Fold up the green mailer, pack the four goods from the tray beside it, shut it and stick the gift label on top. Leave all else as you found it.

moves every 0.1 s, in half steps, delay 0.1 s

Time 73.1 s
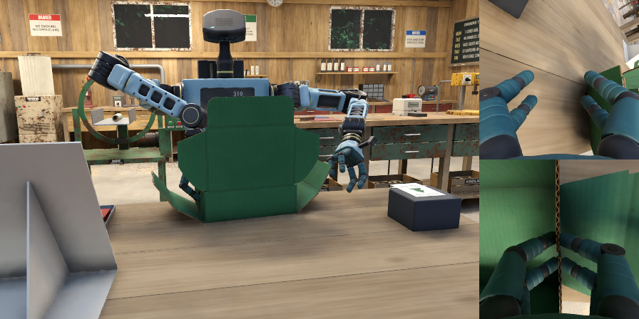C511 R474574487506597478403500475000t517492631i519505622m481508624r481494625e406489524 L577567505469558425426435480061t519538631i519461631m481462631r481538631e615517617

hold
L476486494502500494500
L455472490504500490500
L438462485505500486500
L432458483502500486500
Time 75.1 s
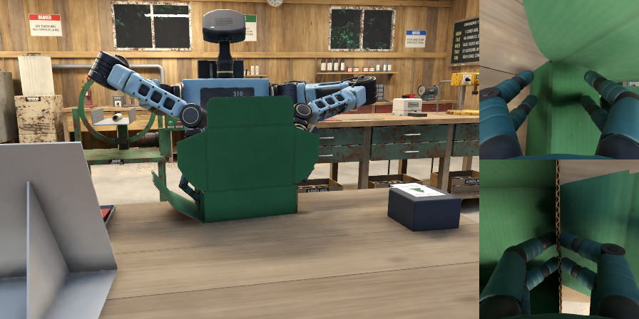C511 R474574487505597478403500475000t517492631i519505622m481508624r481494625e406489524 L534561493476564427420445478061t519538631i519461631m481462631r481538631e609506574

hold
Lr500501500
hold
hold
Rt501499500 L499506499502500491500t500495500i500505500m500505500r500501500
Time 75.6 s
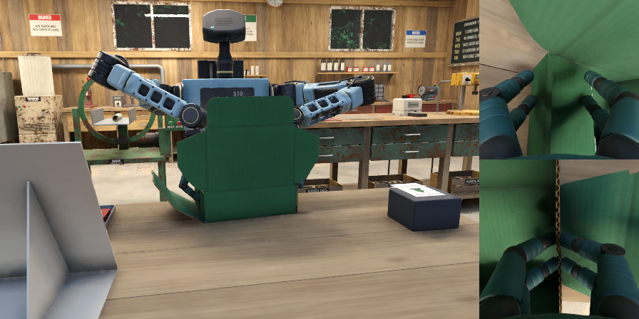C511 R474574487506597478403500475000t517492631i519505622m481508624r481494625e406489524 L532565493482567428415453477061t519538631i519461631m481462631r481540631e606506568

Rt501498500i500492496m500492497r500508497 L499508499503500484500e485486478
Rt501498500 L499512499503498479500t500495500i500505500m500505500
Rt501504499 L499512499504498477500t500495500i500505500m500505500
Rt500508498 L499514499504498477500t500495500i500505500m500505500
Rt500512496i500495498 L500514500504500477500t500495500i500505500m500505500
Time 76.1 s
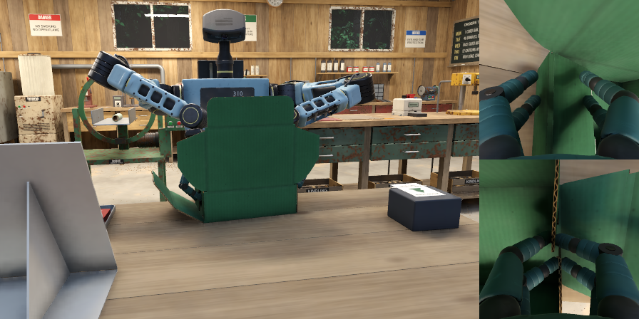C511 R474574487505597478403500475000t518487632i519502621m481508624r481494625e406489524 L532566493489570430411462476048t519531631i519467631m481468631r481541631e603504564

L500514500504500477500t500496500i500505500m500499500
L500514500504500477500t500496500i500505500m500499500
Rt499503499 L500514500504498477500t500496500i500505500
Rt499505498 L501514501504498477500t500496500i500505500
Rt499507497 L501512501504500477500t500496500i500505500
